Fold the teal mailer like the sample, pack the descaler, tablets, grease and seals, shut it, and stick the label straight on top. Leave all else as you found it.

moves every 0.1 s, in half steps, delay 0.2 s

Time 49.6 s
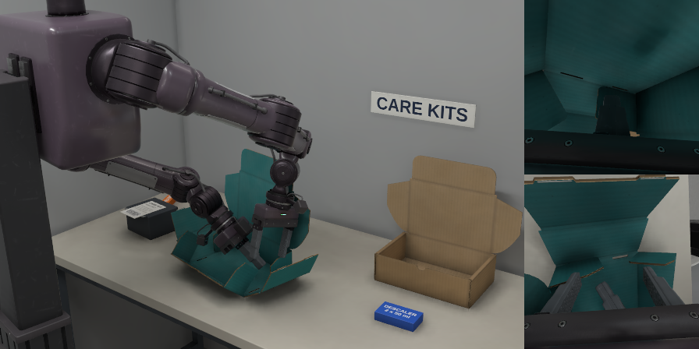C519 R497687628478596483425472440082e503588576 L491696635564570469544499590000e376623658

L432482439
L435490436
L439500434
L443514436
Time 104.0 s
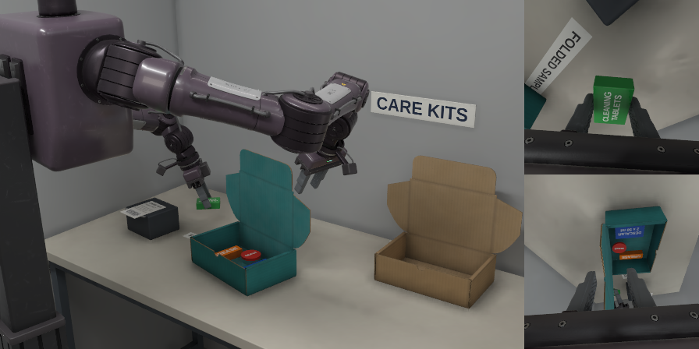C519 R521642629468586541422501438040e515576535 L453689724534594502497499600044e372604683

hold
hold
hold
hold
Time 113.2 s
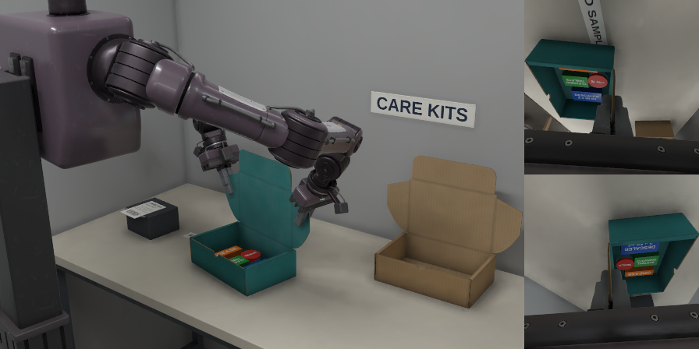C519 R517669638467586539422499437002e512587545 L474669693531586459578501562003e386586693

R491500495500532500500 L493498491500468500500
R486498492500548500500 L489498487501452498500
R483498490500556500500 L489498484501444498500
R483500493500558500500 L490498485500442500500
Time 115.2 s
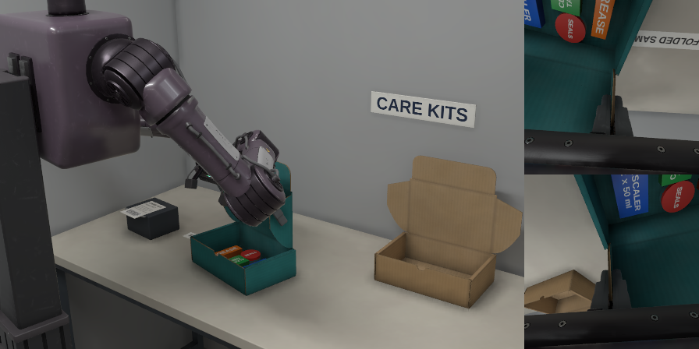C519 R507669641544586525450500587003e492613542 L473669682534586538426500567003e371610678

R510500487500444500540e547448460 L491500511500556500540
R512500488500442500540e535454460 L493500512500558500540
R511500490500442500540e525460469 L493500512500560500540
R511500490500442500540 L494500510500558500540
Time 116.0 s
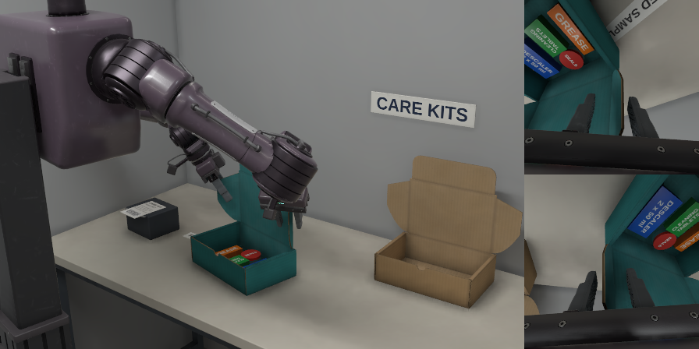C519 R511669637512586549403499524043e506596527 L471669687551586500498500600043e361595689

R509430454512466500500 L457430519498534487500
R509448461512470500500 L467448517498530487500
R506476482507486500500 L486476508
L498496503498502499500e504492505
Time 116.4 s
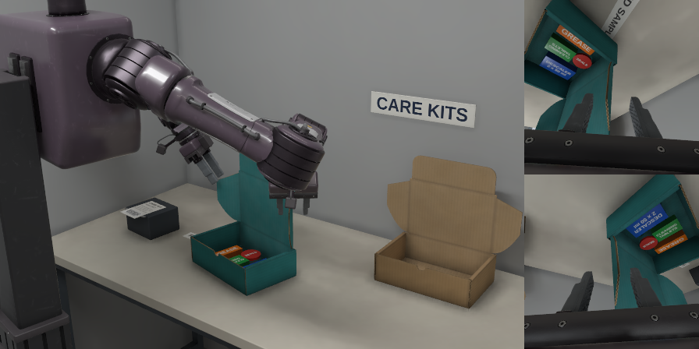C519 R513656629499583555400500499049e508587517 L463656691554583487523500597048e353586693

R502502501
hold
hold
L496498495
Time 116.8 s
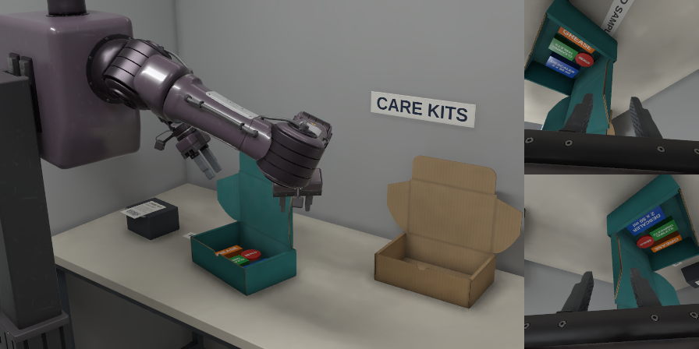C519 R514655628497582557400499495049e508584514 L463654692555582484526501596048e351583693

hold
hold
hold
hold
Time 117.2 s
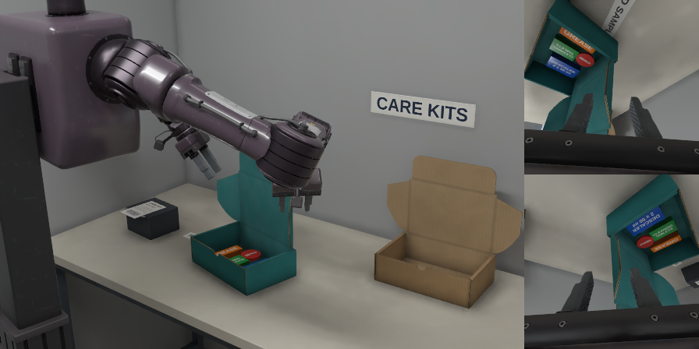C519 R514654627497582557400500495049e508584514 L462654692555582485526501597048e351583693

hold
R499498497
hold
R499500497
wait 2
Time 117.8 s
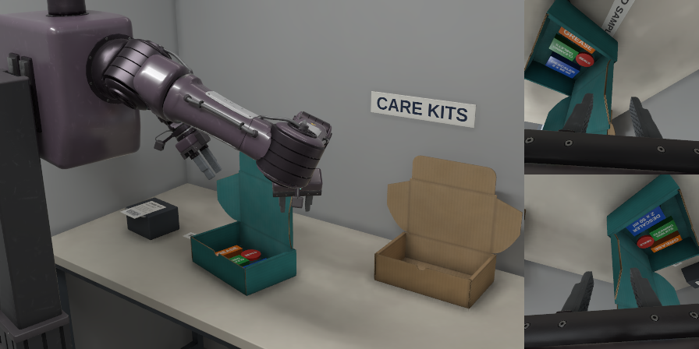C519 R514654628497582557400500495049e508584514 L462654692555582485526501597048e351583693

R516500500503482502500 L506500517499520497500
R531500502506462501500 L512502535499542495500
R541500505509456501500 L517502542497548494500
R535510507508458502500 L518510536497544494500
R511548509504476500500 L515548511499526495500
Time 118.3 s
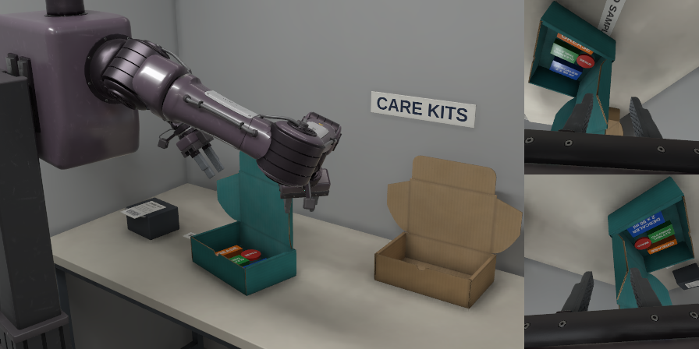C519 R517655628489581558402499481049e509584516 L463655696553581476541500591048e355584694

R485580514501490498500 L510580483501510498500
R467560517500486500500 L509558466502514501500
R462516524500476500500e508504553 L514518460502524501500
R466500531500472500500 L522500459500528500500
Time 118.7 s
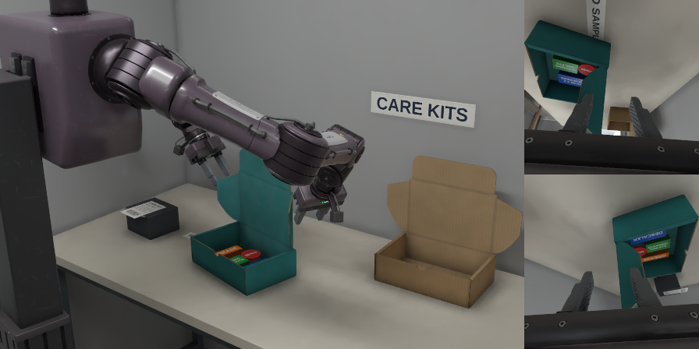C519 R521665631476579557408500461049e509588524 L468665699549579463560500580048e368588694

R469500533500474500500 L524500459500526500500
R472500532500480500500 L526500464500520500500
R475498531500486500500 L524498468500514500500
R474498529500492500500 L522498467500508500500
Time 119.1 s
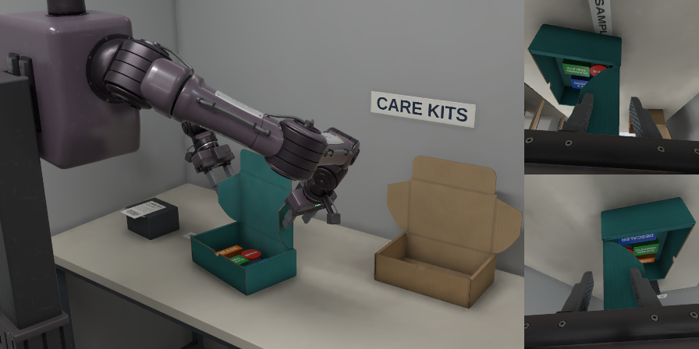C519 R513668637465579551417499444049e511588536 L472668690541579454574500567048e379588694

R475496527501498498460 L520498470501502498460
R485498517502500497460 L513498482502500497460
R494500506505500496460 L504498493503500495460
R500502500505502496460 L501500498503498495460
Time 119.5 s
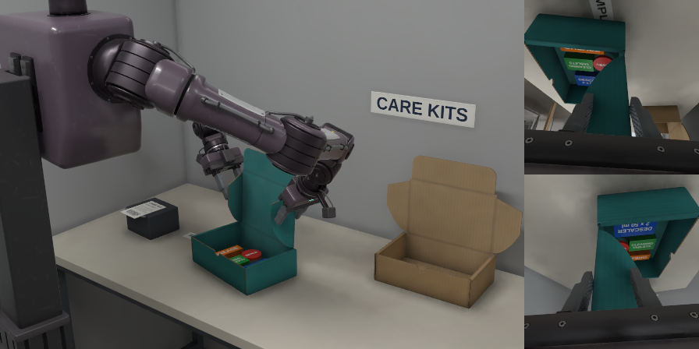C519 R509668644462579548421500438049e511589543 L477668684538579451579500561048e385589693

R503502499503502495490 L501502498505498496470
R500502500503500495483 L499502497505500496500
R498502499503500495500 L498502499503500495500
hold
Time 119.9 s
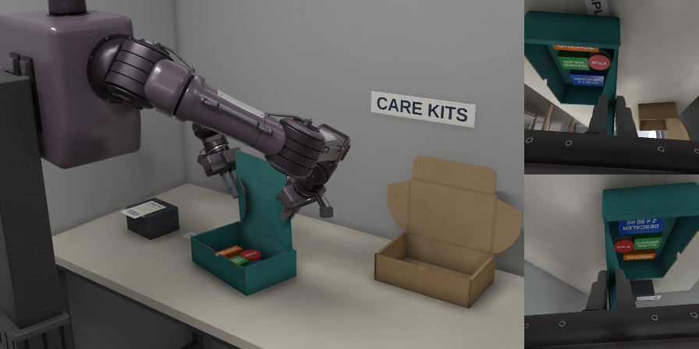C519 R509668645464579551421504438008e510590542 L479668684541579454579495561007e383590693

hold
hold
hold
hold
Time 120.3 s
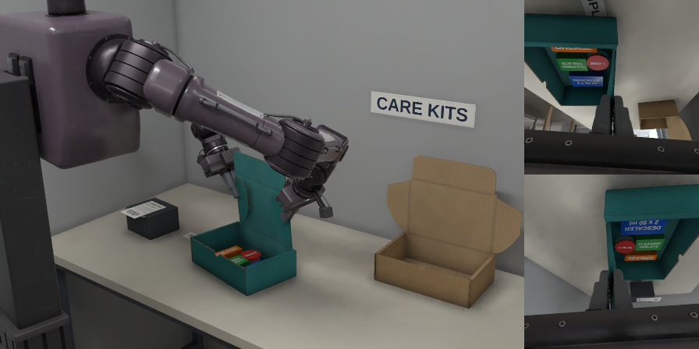C519 R508668645466579551422507438005e510590541 L478668683542579454579493560004e382590693

hold
R494504494508502491500 L492504493508496491500
R489504487516502481500 L487506487514496480500
R482508483521502475500 L481508482519496476500
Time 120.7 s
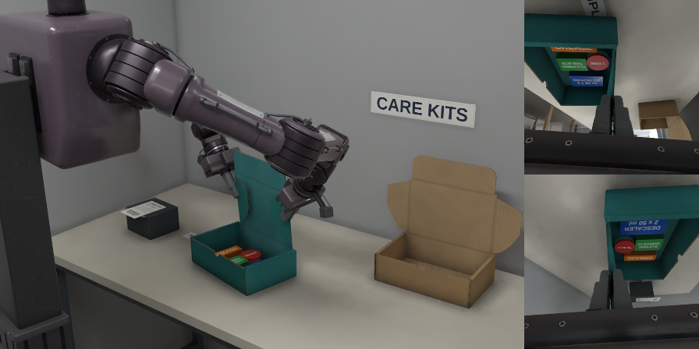C519 R509668645465579551422506437005e510590542 L479668683542579454580493560004e382590693

R481508482522502474500 L479510481521496473500
R482512483523502472500 L481514482522498471500
R481512484524502470500 L481514484522498471500
R481514484526502471500 L480516483520498470500
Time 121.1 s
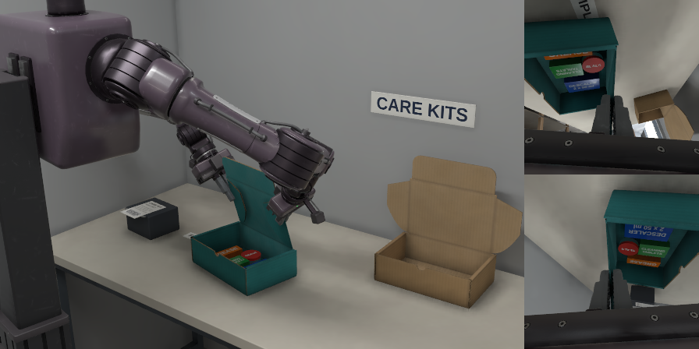C519 R505669642479576562426529439005e508592529 L475669681556576466576470558004e366592692

R481516484525502473500 L480518483520498470500
R481518484525502473500 L481520484520498470500
R481518484525502473500 L483520485520498470500
R482520487525502473500 L483522485520498470500e479516481
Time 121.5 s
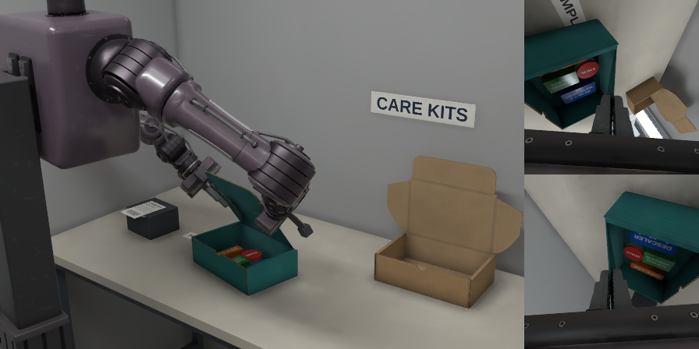C519 R501672639496566575436556447005e503594517 L471672677572566479566444550004e352593689

R485520489522502474522 L484520488519498472500
R491512492514502485500 L491514492510498483500
R496504495506502497500
hold
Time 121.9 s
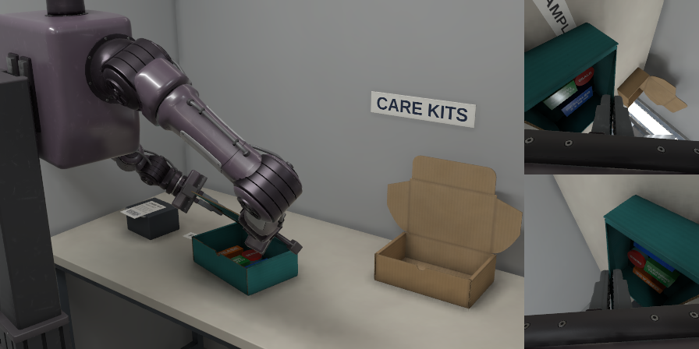C519 R498676636509551586450577459004e498599513 L468676675586550489550423538004e346596684

hold
hold
R499494495
R496478467
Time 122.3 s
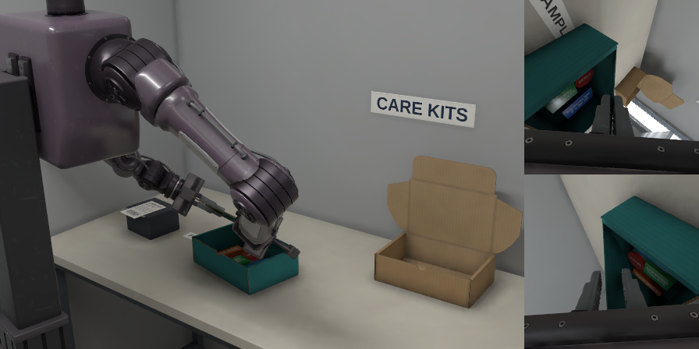C519 R498677636510549587451578462027e497600513 L467676675587549490549421537004e346597684

R493462438e510452452
R490458427
R488458433499500502474
R472444460496508514500 L497502498
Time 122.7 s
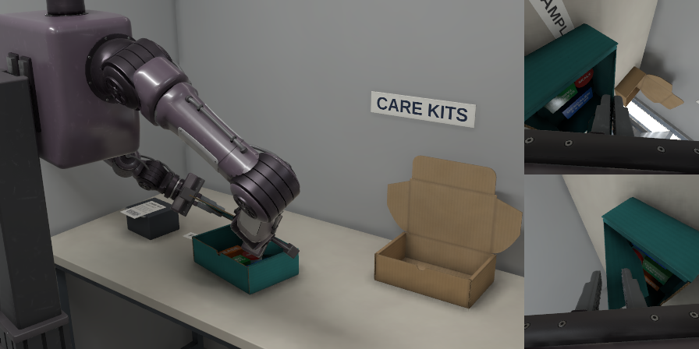C519 R497672629510549587451578462026e498595507 L467676675587549490548421538004e346597684

R457428491495518527500
R444430516495524532500
R440440532494524534500
R438454550494522534500
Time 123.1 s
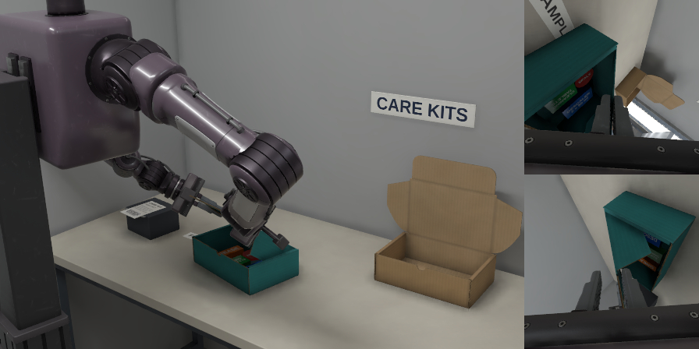C519 R491660620511552585440572464026e498584498 L468676674587549491549421537004e346597684

R439468564494522534500
R440480571494522534500
R440488574495522532500e496570581
R440492574493524531500e489568589
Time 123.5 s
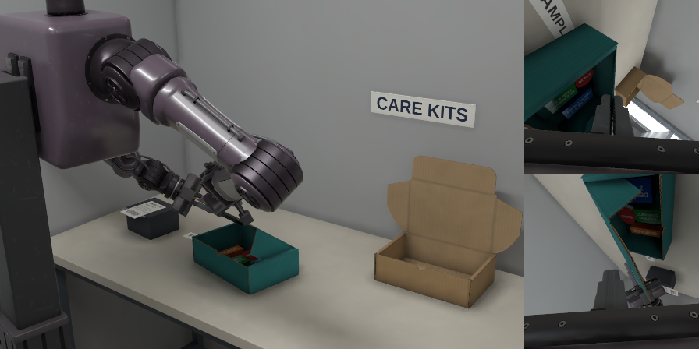C519 R478649630511559580418551474000e498591504 L467676675587549491548421537004e346597684

R440494574492524533500e479568592
R442494575494522534500
R442500570494522534500
R448518560494522534500
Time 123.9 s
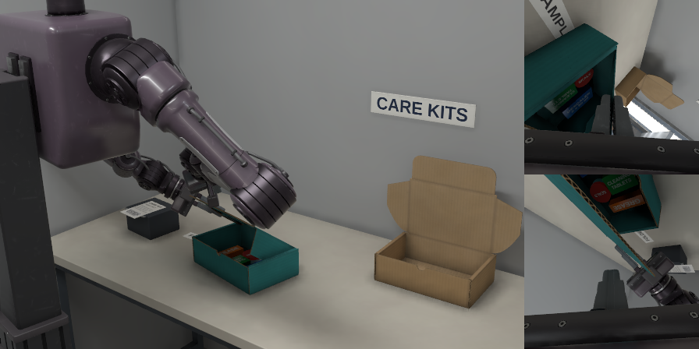C519 R465647647510565575405528488000e495606523 L467676675587549490548421537004e346597684

R458536545495522532500
R468540516498514520500
R476538490
R482538483
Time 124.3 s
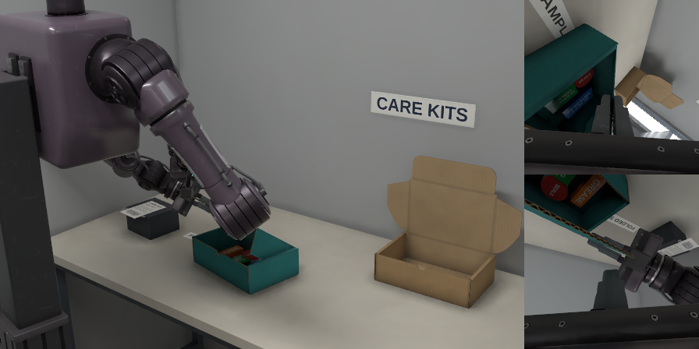C519 R454651661505570571400502505000e484618538 L467676675587548490548421538004e346597684

R485540486
R481546493e500500507 L499500497497500501500
R479550499e496502514
R492548505e495504513
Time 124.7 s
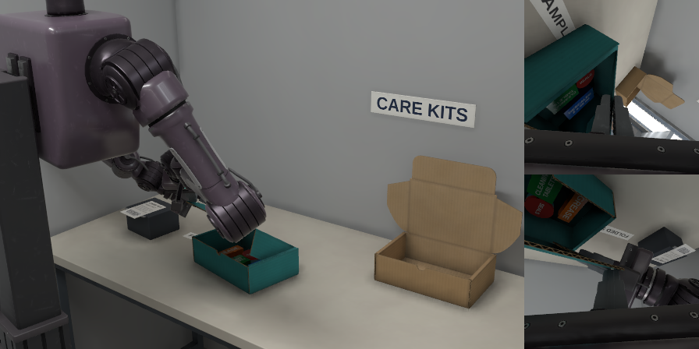C519 R449660660504570571400499507000e483619538 L467677674587548491548420537004e346597684

R510548506
R522548506
R527548502
R531542502
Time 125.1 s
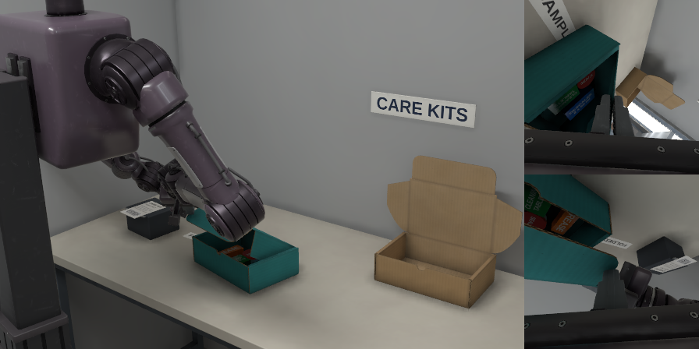C519 R447669661504570571400500506000e483619540 L467677675587549491548420536004e346597684

R531534502
R525524501
hold
hold
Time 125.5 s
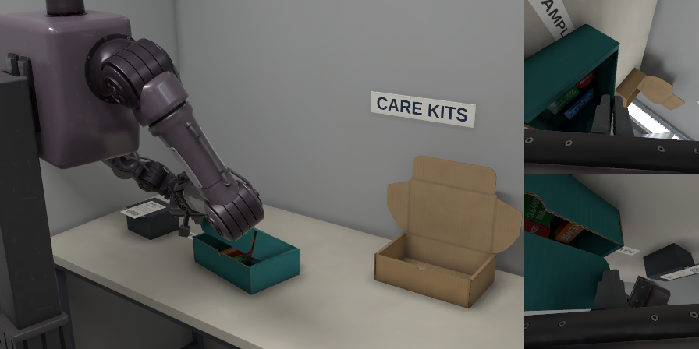C519 R453677663504570571400499506000e482619541 L468677675587549492548420537004e346597683

hold
R503514495 L492504493502500492500
R501524491 L489510491509502484500
R499524490 L488514488510502483500
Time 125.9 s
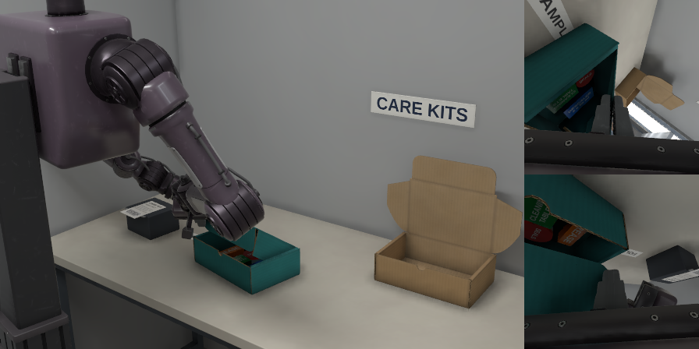C519 R454678663504570571400499506000e482619541 L468677675587549491548421537004e346597684

R500522493 L490514489510502483500
R501516494 L489514491510502483500
R500508496 L489514491510500483500
R500502496 L491516492511500485500
